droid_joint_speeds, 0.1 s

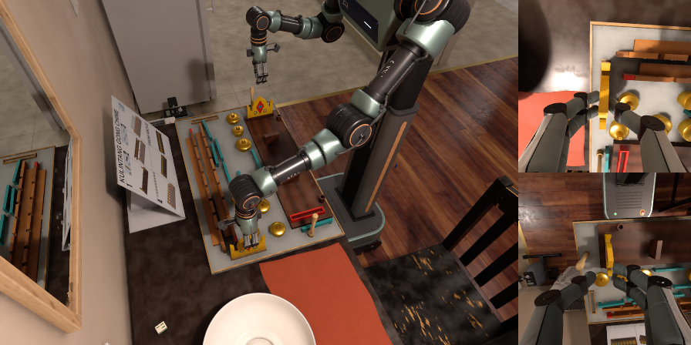R joints -11 12 124 16 -111 -82, 343 -260 967, 1 5 -100, 0 100 5, 23, tips 0 -21 145, 12 19 146, -12 19 146. L joints 35 12 42 10 -78 81, 579 356 857, 1 0 -100, 0 -100 0, 7, tips 0 11 145, 12 -13 146, -12 -13 146. Torso joints 875. Base. Camera 702 856 1800, -19 -60 -77, -95 31 0

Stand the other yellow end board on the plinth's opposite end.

[0.00, 0.00, 0.00, 0.00, 0.00, 0.00, 0.82, 0.000, 0.000, 0.000, 0.000, 0.000, 0.000, 0.000, 0.000, 0.000, -0.10, 0.03, 0.38, 0.03, -0.28, 0.04, 1.00, 0.000, 0.000, 0.000, 0.000, 0.000, 0.000, 0.000, 0.000, 0.000, 0.000, 0.000, 0.000, 0.00]
